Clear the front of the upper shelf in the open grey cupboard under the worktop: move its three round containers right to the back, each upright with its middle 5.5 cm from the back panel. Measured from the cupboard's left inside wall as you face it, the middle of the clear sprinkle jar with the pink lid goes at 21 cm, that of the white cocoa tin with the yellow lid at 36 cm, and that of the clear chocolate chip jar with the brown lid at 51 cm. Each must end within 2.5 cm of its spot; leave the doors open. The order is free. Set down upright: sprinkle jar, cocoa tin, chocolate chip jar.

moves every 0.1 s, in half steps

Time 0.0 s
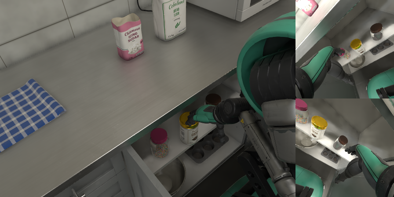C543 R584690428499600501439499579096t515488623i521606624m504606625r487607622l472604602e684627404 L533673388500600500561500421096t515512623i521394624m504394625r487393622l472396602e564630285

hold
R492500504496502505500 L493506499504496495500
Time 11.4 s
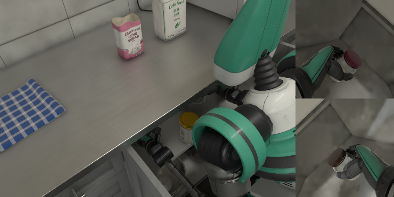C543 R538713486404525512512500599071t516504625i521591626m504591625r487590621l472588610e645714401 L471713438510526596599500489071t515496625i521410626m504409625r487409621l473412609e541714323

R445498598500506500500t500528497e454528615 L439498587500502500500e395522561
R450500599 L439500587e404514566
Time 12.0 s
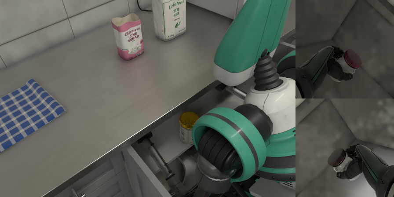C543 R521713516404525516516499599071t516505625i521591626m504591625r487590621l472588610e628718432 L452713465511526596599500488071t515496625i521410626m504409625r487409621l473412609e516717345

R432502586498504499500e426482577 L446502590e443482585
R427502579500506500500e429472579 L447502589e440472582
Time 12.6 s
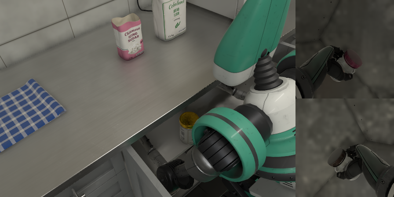C543 R498714539405525520521500598071t515504625i521591626m504591625r487590621l472588610e603709450 L436715491510526596599500489071t515496625i521410626m504409625r487409621l473412609e500708370

R451518535500504500500 L475518546500498500500
R467522524 L483522530
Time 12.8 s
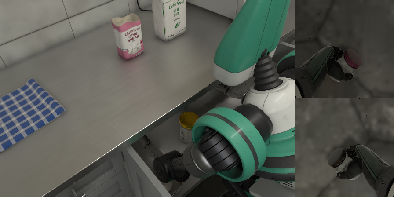C543 R493715543406525521522500598071t514504625i521591626m504591625r487590621l472588610e595706452 L432716496510526596599500490071t515496625i521410626m504409625r487409621l473412609e498705376

R480522512 L490520518
R493516505 L496514507
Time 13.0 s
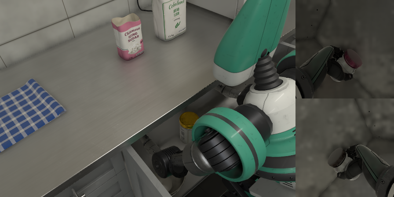C543 R490718545406525522522500598071t514504625i521591626m504591625r487591621l472588610e591704452 L431719498510526596600500490071t515496625i521410626m504409625r487409621l473412609e497703379

R497508500
hold
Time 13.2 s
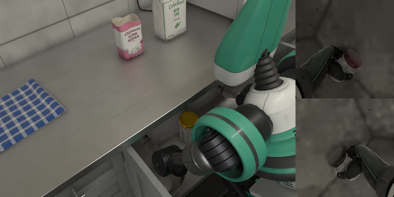C543 R490718545406525522522500597071t515504625i521591626m504591625r487590621l472588610e590703451 L431719498509526596600501490071t516496625i521410626m504409625r488409621l473412609e497703380

L500506500
hold
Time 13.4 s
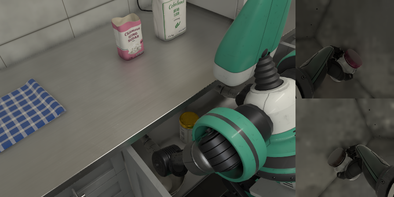C543 R490718545406525522522500597072t515504625i521591626m504591625r487590621l472588610e590703451 L431719498509526596600501490072t516496625i522410626m504409625r488409621l473412609e497703380

hold
Rt500522499i500488500m500494500r500496500l500501500 L500504500t500478498i500512500m499507499r500504500
R500502500t500507500i500496500m500498500r500499500 L500502500t500492500i500504500m500502500r500501500
Rt500499500i500501500m500501500r500501500 Lt500501500i500499500m500499500r500499500
Ri500501500m500501500r500502500l500501500 Lt500501500i500498500r500498500l500498500
Rt499499500i500502500m500502500r500502500l500502499 Lt500501500i500498500m500498500r500498500l500499500
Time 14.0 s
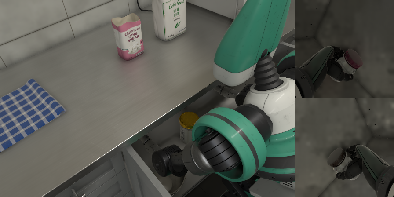C543 R490719545406525522522500597075t516502625i521592626m504592625r487592621l472589609e590703451 L431719498509526596600501490075t517498624i522408626m505408625r488408621l473411609e497703380

R503500500t499499500i500502500m500503500r500503500l500502499 L500500497t500501500i500498500m500497500r500497500l500497499
R510498498500502500500t499494500i500506500m500506500r500507500l500507497 L501498483t499506500i500495500m500494500r500494500l500494498
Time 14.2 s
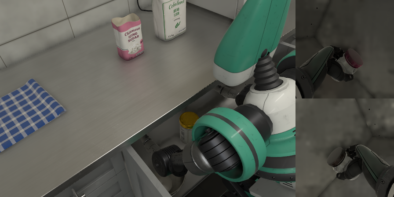C543 R490719545406525522522500597077t515501625i521594626m504594625r487593621l473588610e590703451 L431720498509526596600500490077t516499624i522407626m505407625r488406621l473411609e497703380

R518498494t500489499i500511499m500511500r500512500l500511496 L502496463t499511499i499492500m500490500r500489500l500488495
R525496489500502500500t500488499i500510499m500511500r500508500l499515493 L506494443t499512499i499492500m500489500l499487494
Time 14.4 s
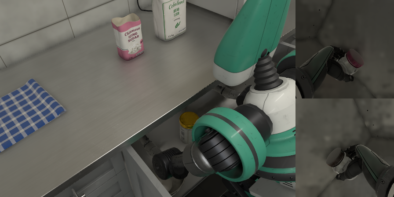C543 R492719545406525523523500597089t515495624i521600625m504599625r487600622l473592608e591704450 L431719495509526596600500490088t516505624i522402626m505401625r488401621l472404607e498705376

R530496489500502500500r500507500 L510492428500498500500i500493499r500493500
R534496487500504500500l499507496 L523492415i500496499
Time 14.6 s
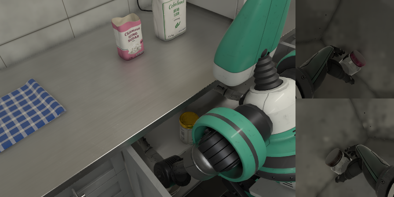C543 R495719544406526523524500597096t515489623i522605624m504606625r487604622l473599605e594707449 L432719488509526596600500491096t515512623i521397625m504395625r488395621l472397603e499708369

R540496483500504500500l499505497e540524483 L536492406r500498500
R545494480500504500500e547524481 L550492404500502500500
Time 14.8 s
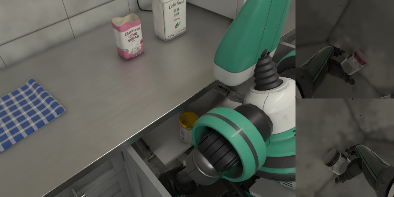C543 R498718542407526525526500597096t515488623i521605625m504606625r487607622l473600604e598709447 L436718479508527596600500491096t515512623i521395624m504394625r488393621l471395602e503712360

R549492478500504500500e549524478 L561492408500504500500
R551492472500506500500e556522479 L573494415e543514398
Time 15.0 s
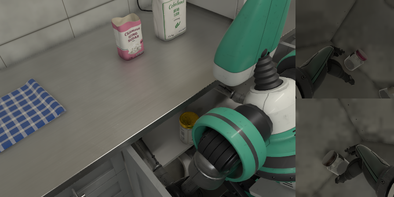C543 R503718540407526526527500596096t515488623i521604625m504606625r487607622l473601604e603711445 L442717469509527596600500491096t515512623i521395624m504394625r488393621l471395602e507715350

R554494466500506500500e567520485 L580498418503504500500e552510403
R553494461500506500500e573516490 L586498424503506500500e561504410
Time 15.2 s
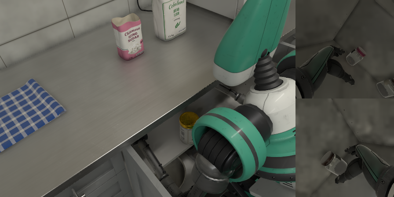C543 R509717537408526529530500596096t515488623i521604625m504606625r487607622l473601604e609714444 L450717461510527596599500490096t515512623i521395624m504394625r488393621l471395602e513716340

R548494457e570512488 L587498426500506500500e564498413
R542492452502504501500e559512476 L588498428500506500500
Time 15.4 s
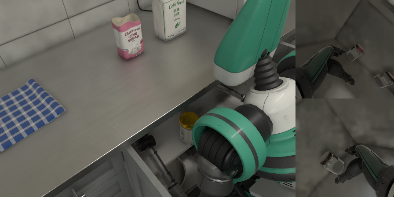C543 R514717533408526530531500595096t515488623i521604625m504606625r487607622l473601604e617715442 L459717453512527596599500488096t515512623i521395624m504394625r488393621l471395602e520716332

R537492445 L585500425500506500500
R533494441500502500500 L586502424503508500500
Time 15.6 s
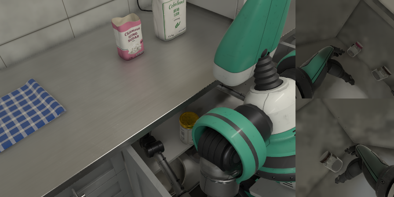C543 R518716527409526531532500595096t515488623i521604625m504606625r487607622l473601604e622716439 L468717446513527595599500486096t515512623i521395624m504394625r488393621l471395602e526714323

R530496442 L583500421503508500500
R528496440 L582502420500510500500
